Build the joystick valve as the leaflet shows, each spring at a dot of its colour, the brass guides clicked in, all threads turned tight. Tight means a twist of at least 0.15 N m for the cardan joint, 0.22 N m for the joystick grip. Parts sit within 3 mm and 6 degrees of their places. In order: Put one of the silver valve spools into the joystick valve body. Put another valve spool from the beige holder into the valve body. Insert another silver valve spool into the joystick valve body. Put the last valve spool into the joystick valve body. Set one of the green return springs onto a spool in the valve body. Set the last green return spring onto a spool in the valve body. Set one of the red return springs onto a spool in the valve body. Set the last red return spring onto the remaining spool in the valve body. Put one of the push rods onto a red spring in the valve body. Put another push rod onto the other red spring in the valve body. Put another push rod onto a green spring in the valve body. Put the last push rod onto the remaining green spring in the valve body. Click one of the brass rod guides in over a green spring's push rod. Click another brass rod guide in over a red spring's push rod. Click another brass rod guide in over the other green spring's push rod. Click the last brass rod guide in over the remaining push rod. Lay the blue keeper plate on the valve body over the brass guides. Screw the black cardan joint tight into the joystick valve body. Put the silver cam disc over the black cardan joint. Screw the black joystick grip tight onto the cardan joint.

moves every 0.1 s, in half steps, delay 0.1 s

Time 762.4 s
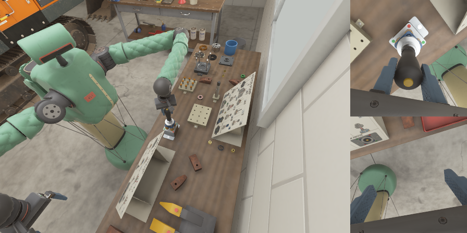C555 R377659254500600500459500409110e253631257 L474689383500600500401500487037e495643508

L500498503500616500500e505520490
L501498504500616500500
L501498504500618500500
L501498504500616500500e503520489
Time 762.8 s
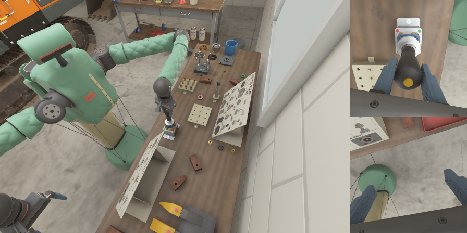C555 R377659254500600500459500409110e253631257 L474689383500600500423500564037e496646507

L503498503500616500500
L503498503500616500500e502510487
L503496503500616500500
L503496503500616500500
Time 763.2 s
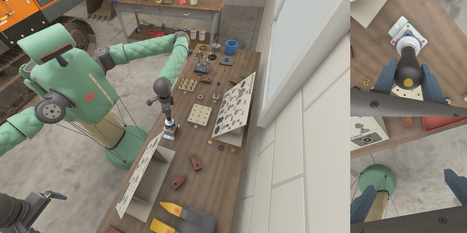C555 R377659254500600500459500409110e254631257 L474689383500600500495500600037e496650507

L503496503500616500500e503518489
L503496500500616500500
L503494500500616500500e502508487
L503494500500616500500
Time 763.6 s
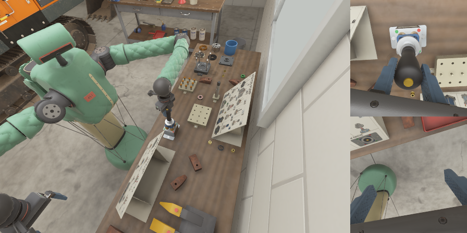C555 R377659254500600500459500409110e254631257 L474689384500600500569500572037e496652506

L503494500500616500500
L501494499500610500500e502512485
L501492499500572500500
hold
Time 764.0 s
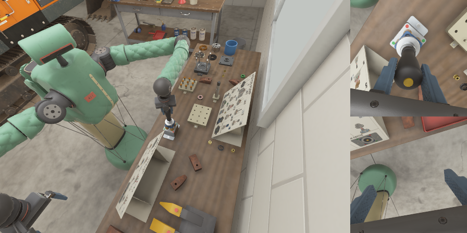C555 R377659254500600500459500409110e254632257 L474689384500600500600500504037e496655506

L500492500500506500500
hold
hold
L498496504500500500500
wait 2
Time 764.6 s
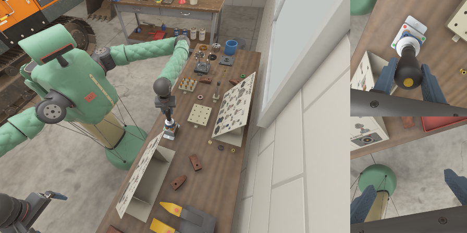C555 R377659254500600500459500409110e254632257 L474689384500600500600500497037e496655506

hold
L498496504500500500500
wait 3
L498496504500500500510
L498498504500500500508
hold
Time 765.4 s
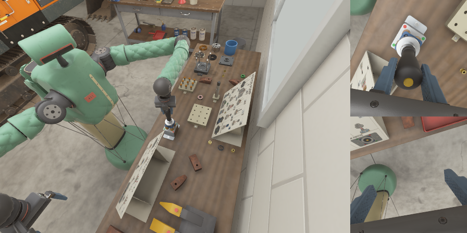C555 R377659254500600500459500409110e253632257 L474689384500600500600500497037e496655506

hold
hold
L500496500500474500500
L501494499500434500500
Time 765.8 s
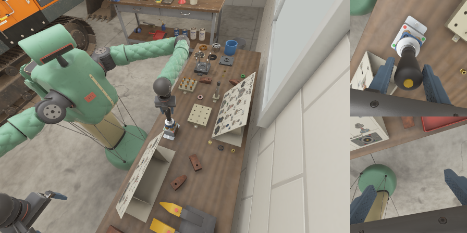C555 R377659254500600500459500409110e254632257 L474689384500600500600500497045e496655507

L500494497500406500500e502492490
L499496501500396500500
L497496503500392500500
L498498504500390500500e500490497
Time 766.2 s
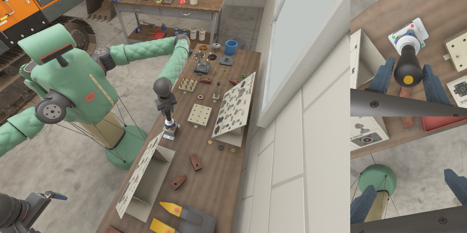C555 R377659254500600501459500409110e253631257 L475689383500600500586500551045e496653506

L500498503500390500500
L500496503500388500500
L499496501500390500500e500490492
L499498501500388500500
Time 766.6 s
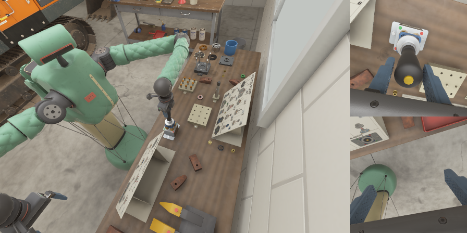C555 R377659254500600500459500409110e254632257 L475689383499600500526500597045e496651507

L498498504500390500500e499484493
L498498504500390500500
L500496503501390499500
L500498503500390500500e499488490
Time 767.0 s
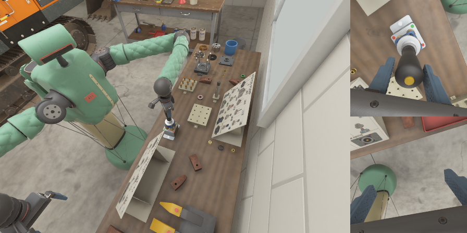C555 R377659254500600500459500409110e254631257 L474689383499600500450500586045e496648507

L500498503500388500500
L498496504500388500500
L497496503500390500500
L497498503500390500500e500488494
